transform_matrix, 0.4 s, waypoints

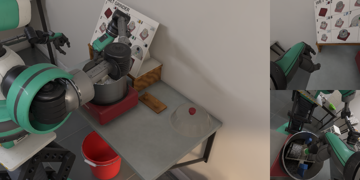R 482 8 270, 0 0 -100, -90 44 1, 23, tips 16 20 124, 15 72 125, 6 43 71, -10 40 62, -21 39 56. L 527 321 196, 31 -29 -91, -92 -33 -20, 24, tips 15 -20 124, 15 -74 125, 6 -43 74, -10 -41 66, -21 -39 60. Base. Camera -285 -747 1050, 60 45 -67, 60 -80 0
right matrix: -0.437 -0.899 -0.003 0.482 -0.899 0.437 0.005 0.008 -0.003 0.005 -1.000 0.270; gripper: 0.023; thumb: 0.016 0.020 0.124; index: 0.015 0.072 0.125; middle: 0.006 0.043 0.071; ring: -0.010 0.040 0.062; little: -0.021 0.039 0.056
left matrix: 0.241 -0.921 0.305 0.527 -0.897 -0.332 -0.292 0.321 0.371 -0.203 -0.906 0.196; gripper: 0.024; thumb: 0.015 -0.020 0.124; index: 0.015 -0.074 0.125; middle: 0.006 -0.043 0.074; ring: -0.010 -0.041 0.066; little: -0.021 -0.039 0.060
base: 0.000 0.000 0.000

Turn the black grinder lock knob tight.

right matrix: -0.822 -0.570 -0.002 0.482 -0.570 0.822 -0.002 0.007 0.003 -0.001 -1.000 0.270; gripper: 0.009; thumb: 0.016 0.033 0.121; index: 0.016 0.060 0.122; middle: 0.006 0.043 0.066; ring: -0.010 0.040 0.058; little: -0.021 0.040 0.053
left matrix: 0.241 -0.921 0.306 0.527 -0.897 -0.332 -0.292 0.320 0.370 -0.204 -0.906 0.196
